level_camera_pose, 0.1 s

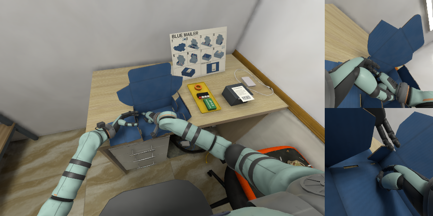R -59 630 383, -12 98 15, -65 -19 73, 0, tips 27 66 80, 17 102 97, 4 34 53. L -113 522 337, 99 3 16, 16 -30 -94, 69, tips 13 2 104, 18 -81 105, 1 -77 106. Base. Head -12 47. Camera 621, 2 79 61, 100 -2 0
R485658346488598515435481573000t500500500i500500500m500500500 L472630334599503516516470406069t500500500i500500500m500500500 B500500500 E500500

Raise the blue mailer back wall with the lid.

R486660345491599512434485574000i503473509 L471633335599503516516468407081m494470491
